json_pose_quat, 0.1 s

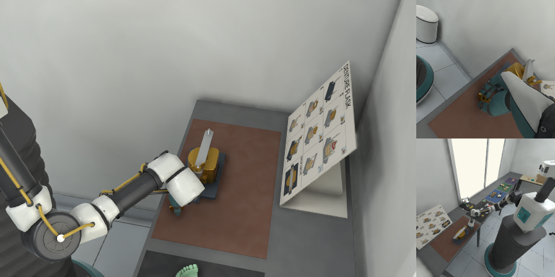R 386 -333 16, 0 0 -100, 60 80 0, 12, tips 15 33 125, 24 60 126, 6 60 125, -10 40 66, -22 39 60. Base. Camera -143 -955 999, 54 52 -66, 72 -69 4
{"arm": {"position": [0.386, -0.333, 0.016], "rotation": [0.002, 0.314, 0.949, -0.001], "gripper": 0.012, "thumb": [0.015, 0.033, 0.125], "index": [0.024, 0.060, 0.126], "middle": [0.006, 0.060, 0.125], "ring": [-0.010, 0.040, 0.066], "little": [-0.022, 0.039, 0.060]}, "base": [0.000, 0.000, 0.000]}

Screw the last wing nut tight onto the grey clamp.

{"arm": {"gripper": 0.000, "thumb": [0.015, 0.036, 0.124], "index": [0.024, 0.058, 0.125], "middle": [0.006, 0.059, 0.125], "little": [-0.021, 0.039, 0.060]}}
